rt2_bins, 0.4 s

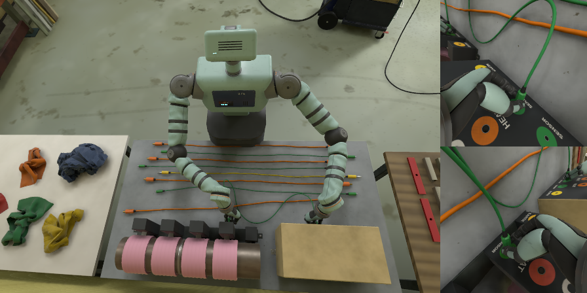R 586 -16 910, 49 -34 -80, 8 93 -35, 2, tips 16 30 104, 15 50 105, 5 38 53. L 579 370 909, 42 41 -81, -5 90 43, 2, tips 14 -29 104, 14 -50 106, 5 -38 53. Base. Camera 763 61 2059, -44 -11 -89, -6 99 -9

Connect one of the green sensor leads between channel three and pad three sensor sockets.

0 129 126 128 176 127 128 255 128 128 128 128 128 128 128 128 128 129 131 129 81 128 128 255 128 128 128 128 128 128 128 128 128 128 128 128
